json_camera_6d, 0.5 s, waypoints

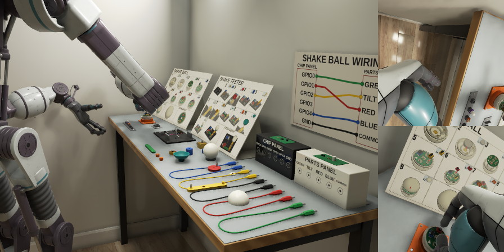R -223 -78 1888, 4 95 31, 95 -13 29, 7, tips 24 39 133, 26 79 139, 9 54 93. L -451 -37 1833, 94 18 -30, 2 -88 -48, 119, tips 22 14 152, 30 -130 154, 6 -130 154. Base. Camera 424, 0 -97 -23
{"right": {"position": [-0.223, -0.078, 1.888], "rotation": [-0.313, -0.283, 0.906, 0.949, -0.133, 0.286], "gripper": 0.007, "thumb": [0.024, 0.039, 0.133], "index": [0.026, 0.079, 0.139], "middle": [0.009, 0.054, 0.093]}, "left": {"position": [-0.451, -0.037, 1.833], "rotation": [0.345, -0.443, 0.827, 0.015, -0.879, -0.477], "gripper": 0.119, "thumb": [0.022, 0.014, 0.152], "index": [0.030, -0.130, 0.154], "middle": [0.006, -0.130, 0.154]}, "base": [0.000, 0.000, 0.000]}

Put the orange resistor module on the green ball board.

{"right": {"position": [-0.223, -0.085, 1.886], "rotation": [-0.313, -0.281, 0.907, 0.949, -0.131, 0.287], "gripper": 0.007, "thumb": [0.024, 0.038, 0.133], "index": [0.026, 0.077, 0.136], "middle": [0.009, 0.054, 0.092]}, "left": {"position": [-0.451, -0.037, 1.833], "rotation": [0.345, -0.443, 0.828, 0.015, -0.879, -0.477], "gripper": 0.119, "thumb": [0.022, 0.014, 0.152], "index": [0.030, -0.130, 0.154], "middle": [0.006, -0.130, 0.154]}, "base": [0.000, 0.000, 0.000]}
